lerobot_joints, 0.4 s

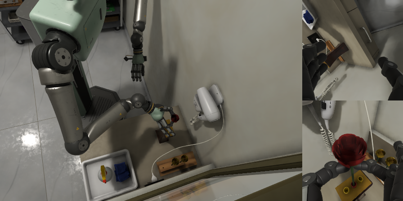R joints 34 47 -77 115 48 -58 126, 617 -201 1069, 91 -6 -40, -4 -100 6, 3, tips 0 -13 129, 23 78 145, 0 8 131, -23 78 145. L joints 51 62 -110 126 -1 -24 17, 356 81 942, 33 -63 -71, 19 78 -60, 94, tips 0 57 145, 23 -55 147, 0 -55 147, -23 -55 146. Torso joints 905. Base. Camera 445 -581 2064, 2 42 -91, 96 26 14
{"right_j1.pos": 33.5, "right_j2.pos": 47.3, "right_j3.pos": -77.2, "right_j4.pos": 115.2, "right_j5.pos": 48.4, "right_j6.pos": -57.6, "right_j7.pos": 126.5, "right_grip.pos": 2, "right_thumb_x.pos": 0.0, "right_thumb_y.pos": -12.8, "right_thumb_z.pos": 128.9, "right_index_x.pos": 23.0, "right_index_y.pos": 78.2, "right_index_z.pos": 145.2, "right_middle_x.pos": 0.0, "right_middle_y.pos": 7.7, "right_middle_z.pos": 130.7, "right_ring_x.pos": -23.0, "right_ring_y.pos": 77.7, "right_ring_z.pos": 144.8, "left_j1.pos": 51.1, "left_j2.pos": 62.0, "left_j3.pos": -109.6, "left_j4.pos": 126.5, "left_j5.pos": -0.8, "left_j6.pos": -23.6, "left_j7.pos": 17.2, "left_grip.pos": 75, "left_thumb_x.pos": 0.0, "left_thumb_y.pos": 56.7, "left_thumb_z.pos": 145.0, "left_index_x.pos": 23.0, "left_index_y.pos": -54.7, "left_index_z.pos": 147.0, "left_middle_x.pos": 0.0, "left_middle_y.pos": -55.3, "left_middle_z.pos": 147.0, "left_ring_x.pos": -23.0, "left_ring_y.pos": -55.3, "left_ring_z.pos": 146.4, "t1.pos": 904.5, "forward.pos": 0.0, "left.pos": 0.0, "turn_left.pos": 0.0}

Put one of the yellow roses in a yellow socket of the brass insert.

{"right_j1.pos": 33.5, "right_j2.pos": 47.3, "right_j3.pos": -77.2, "right_j4.pos": 115.2, "right_j5.pos": 48.4, "right_j6.pos": -57.6, "right_j7.pos": 126.5, "right_grip.pos": 15, "right_thumb_x.pos": 0.0, "right_thumb_y.pos": -19.8, "right_thumb_z.pos": 128.4, "right_index_x.pos": 23.0, "right_index_y.pos": 94.2, "right_index_z.pos": 136.0, "right_middle_x.pos": 0.0, "right_middle_y.pos": 17.3, "right_middle_z.pos": 130.4, "right_ring_x.pos": -23.0, "right_ring_y.pos": 94.7, "right_ring_z.pos": 135.2, "left_j1.pos": 51.1, "left_j2.pos": 62.0, "left_j3.pos": -109.6, "left_j4.pos": 126.5, "left_j5.pos": -0.8, "left_j6.pos": -23.6, "left_j7.pos": 17.2, "left_grip.pos": 76, "left_thumb_x.pos": 0.0, "left_thumb_y.pos": 57.0, "left_thumb_z.pos": 145.0, "left_index_x.pos": 23.0, "left_index_y.pos": -55.1, "left_index_z.pos": 147.0, "left_middle_x.pos": 0.0, "left_middle_y.pos": -55.6, "left_middle_z.pos": 147.0, "left_ring_x.pos": -23.0, "left_ring_y.pos": -55.4, "left_ring_z.pos": 146.4, "t1.pos": 904.5, "forward.pos": 0.0, "left.pos": 0.0, "turn_left.pos": 0.0}
